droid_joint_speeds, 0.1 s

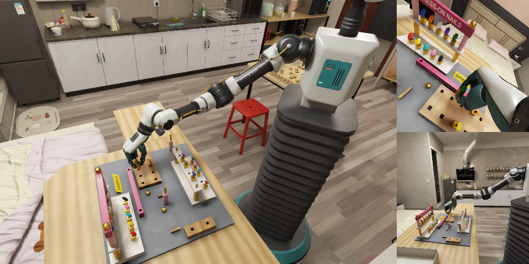R joints 28 42 59 36 -55 14, 522 -604 98, 8 13 -99, 85 -53 0, 4, tips 16 33 124, 17 59 126, 7 45 63, -10 43 56, -22 42 51. Torso joints 452. Base. Camera 1022 -117 801, -72 -32 -62, -44 90 5

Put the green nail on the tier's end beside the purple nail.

[0.02, -0.01, -0.03, 0.00, 0.01, -0.02, 1.00, 0.000, 0.000, 0.000, 0.000, 0.000, 0.000, 0.000, 0.000, 0.000, 0.000, 0.000, 0.000, 0.000, 0.000, 0.000, 0.000, -0.124, -0.121, 0.22]
